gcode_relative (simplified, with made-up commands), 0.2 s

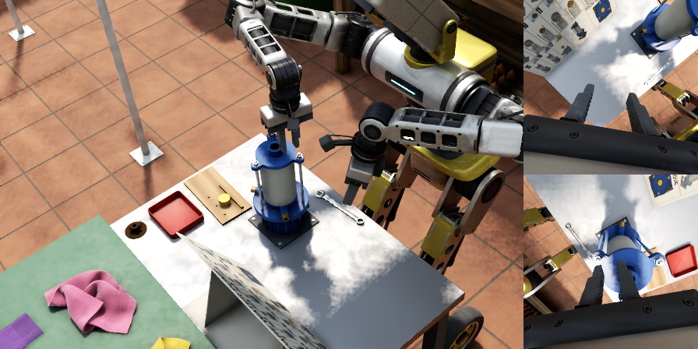R 378 -108 313, 0 0 -100, 97 -25 0, 22. L 388 114 337, 15 -21 -97, -80 -59 0, 50. Base. Camera 1080 853 1438, -38 -59 -71, -78 62 -10

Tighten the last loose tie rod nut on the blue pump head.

T1 G91 G1 X14.6 Y-8.0 Z2.9 A0.0 B0.0 C21.2 S22.0
